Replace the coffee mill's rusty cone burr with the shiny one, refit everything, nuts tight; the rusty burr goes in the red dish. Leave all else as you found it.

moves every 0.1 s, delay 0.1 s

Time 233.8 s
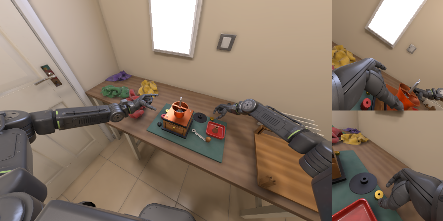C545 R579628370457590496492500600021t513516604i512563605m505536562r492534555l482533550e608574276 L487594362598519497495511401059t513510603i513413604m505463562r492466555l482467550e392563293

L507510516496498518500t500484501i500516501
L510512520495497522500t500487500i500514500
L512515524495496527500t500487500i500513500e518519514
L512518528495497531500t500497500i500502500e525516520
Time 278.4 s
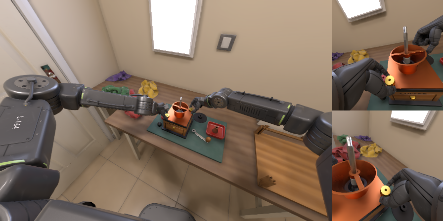C545 R538611366459591489478502597017t511519605i512561605m506536556r492533551l482533546e601559286 L501611353543590504511499401018t513481604i513439606m506463556r492467550l482467545e416547312

R498499501501453502500t501506500i500494500m500500505r500501504l501500504 L502499496501455500500t500494500i500505500m499500506r500499505l500500504e551486518
R497499499501460502500t501507500i500494500 L501499496501461500500t500494500i500504500e551479514
R497498498501471502500i500494500 L500499497501472501500i500504500e542479509
R497498498501484501500t500505500i500494500 L500498498500484501500t500496500i500504500e528482504
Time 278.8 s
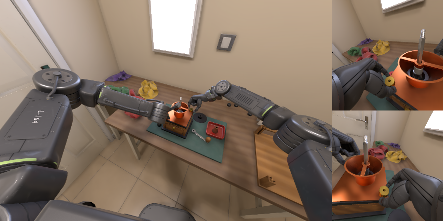C545 R537612366468590470432501574013t512521605i512558606m506536562r492534555l482532550e588566293 L501611353537590525557500418014t513479605i513441605m505464562r492466555l482467549e431542317

Rt500502500i500498500 L500499498t500501500e516486501
Rt500505498i501494498 Lt500501500i499504500e509490500
R500499498500504499500t501511497i502489497m500500498r500500498l500500498 L499499499500504500500t501495499i500504499m500500499
R500499498500512500500t502515495i503485495m500500497 L499499499500512500500t501490498i501508498m500500497r500500497l501500498
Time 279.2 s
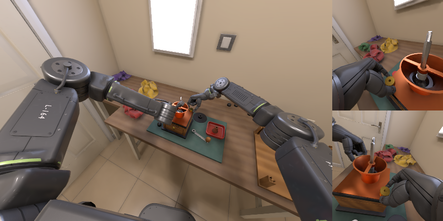C545 R537611366471590468426500567011t512522604i512556605m506536562r492534555l483532550e586566294 L501611353533590528565500424014t512479605i513442606m505464562r492466555l482467550e435538317

R502499498500524499500r500500497 L499499500500523500500
R502499497500537499500t502515496i502485496m500500497l501500498 L499499501500536500500t501491498i501509498m500500497e460509490
R502499496500546499500m500500497r500500498 L498499502500545500500t500490498m500500497r500500498l500500498
R501499495501548500500t502515496r500500498l501500498 L498499502500548500500t500489497i501511497r500500498
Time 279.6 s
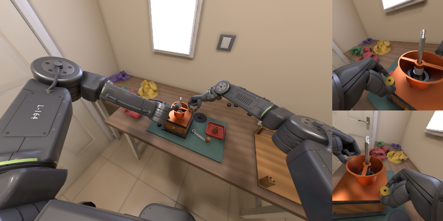C545 R537612366464591477450501586010t512523604i514555606m506536558r492534552l483533547e597562288 L501611353540590517540500408011t513477604i513444605m505463559r492466553l482467548e424539314

R501499494501547501500i501486495m500500497r500500498l500500498 L498499502501547500500t500487496i502512496m500500497r500500498l500500498
R500500494501546502500e508481495 L499500502500547500500t500486496i502514496r500500498l501499498e474502488
R499500495500548502500m500500498r500500498l500500498 L500500502500548500500t499486496m500500498r500500498e487497493
R499499496501544501500 L501499502500543499500m500500498r500500498l500499498e502488498
